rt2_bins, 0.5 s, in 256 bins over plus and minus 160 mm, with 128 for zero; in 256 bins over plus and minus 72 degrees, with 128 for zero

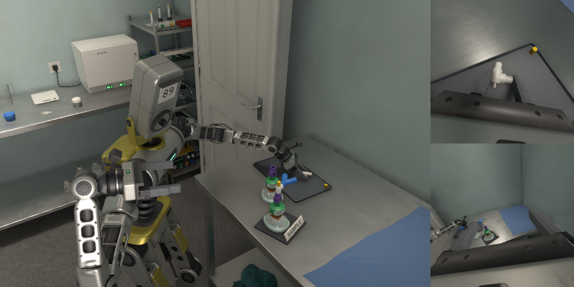R 257 -302 466, 85 52 -8, 52 -85 7, 110. L 577 430 22, 70 7 -71, 10 -99 0, 43. Base. Camera 581 -961 981, -26 82 -51, 96 28 -3

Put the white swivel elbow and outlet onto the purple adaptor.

0 128 128 128 128 128 128 0 125 124 159 122 128 132 178 128 128 128
